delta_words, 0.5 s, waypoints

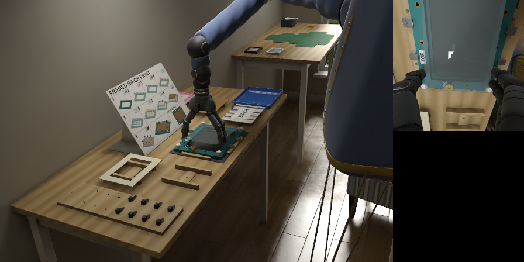R -17 715 1460, -2 100 -7, 90 -1 -44, 145, tips 0 -85 177, 15 82 178, -15 82 179. Base. Camera 773, -3 43 90, 100 6 0

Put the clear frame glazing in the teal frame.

R left 1 down 5 away 2 tipnear 1 close 15t500517504i500487503m500487503 B500500500
